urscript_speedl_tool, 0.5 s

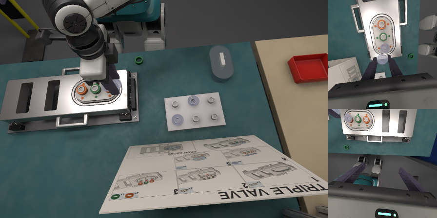R -400 357 461, 0 100 0, -100 0 2, 128. L -163 477 250, 0 100 0, -8 0 100, 40. Base. Camera 1476, -3 94 33, 100 4 0

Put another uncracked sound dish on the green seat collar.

speedl(in_tool([0.000, 0.000, 0.000, 0.00, 0.00, 0.00]), a=5) # right
rq_move(0) # right
speedl(in_tool([0.145, 0.029, 0.031, 0.00, 0.00, 0.00]), a=5) # left
rq_move(183) # left
set_base([0.000, 0.000, 0.000])
